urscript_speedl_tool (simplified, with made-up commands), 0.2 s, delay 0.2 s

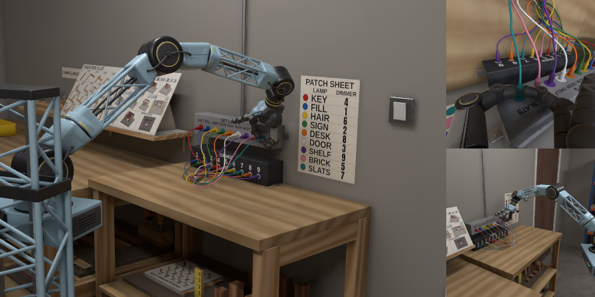R 143 402 2273, -21 85 49, -58 -51 63, 4, tips 0 -16 157, 30 122 159, 0 11 160, -30 126 155. Base. Camera 573, 0 19 98, 100 -1 0

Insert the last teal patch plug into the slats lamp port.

speedl(in_tool([0.012, -0.001, -0.002, 0.00, 0.00, 0.00]), a=5)
rq_move(255)
set_thumb([0.000, 0.000, 0.000])
set_index([0.000, 0.000, 0.000])
set_middle([0.000, 0.000, 0.000])
set_ring([0.000, 0.000, 0.000])
set_base([0.002, 0.000, 0.00])
